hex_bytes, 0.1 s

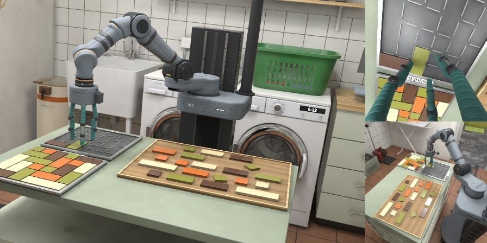R -320 527 1503, 0 100 0, 75 0 66, 69. Camera 573, 3 27 96, 100 -9 0

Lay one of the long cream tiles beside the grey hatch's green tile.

7068747DD7EC7FD833712
